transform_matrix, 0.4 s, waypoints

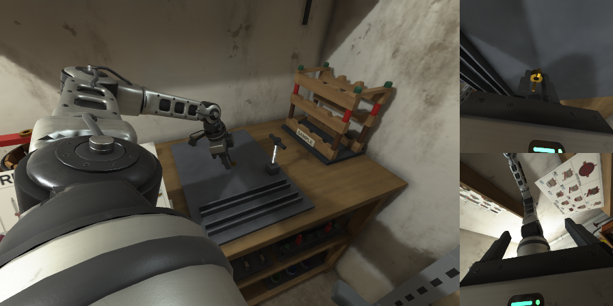R 169 60 273, -25 96 11, -50 -3 -86, 110. L 368 519 67, 24 -16 -96, 61 79 2, 23. Base. Head 57 38. Camera 87 73 523, 43 66 -61, 84 -54 0
right matrix: 0.827 -0.505 -0.248 0.169 0.269 -0.033 0.962 0.060 -0.494 -0.863 0.109 0.273; gripper: 0.110
left matrix: -0.754 0.611 0.240 0.368 0.591 0.791 -0.156 0.519 -0.285 0.024 -0.958 0.067; gripper: 0.023
base: 0.000 0.000 0.000
head: 0.999 0.661

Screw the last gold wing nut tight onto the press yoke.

right matrix: 0.827 -0.505 -0.248 0.168 0.269 -0.033 0.963 0.060 -0.494 -0.863 0.109 0.273
left matrix: -0.391 0.909 0.140 0.303 0.905 0.408 -0.121 0.549 -0.168 0.079 -0.983 0.146; gripper: 0.000
